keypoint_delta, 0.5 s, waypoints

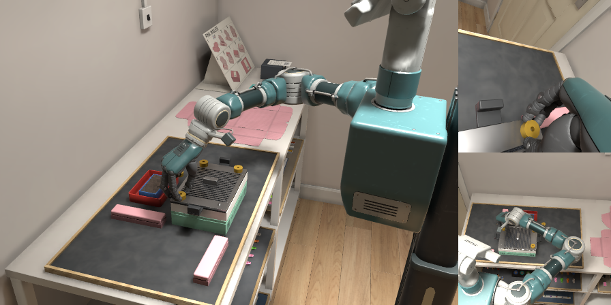R -112 633 943, 0 100 0, -82 0 -57, 16, tips 10 29 124, 25 58 126, 6 63 125, -10 43 56, -22 41 51. Base. Camera 743, 1 48 88, 100 -2 0

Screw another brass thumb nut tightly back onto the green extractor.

R499501502504500504494501498t500497500i500503500m500503500r500500500l501500500 B500500500
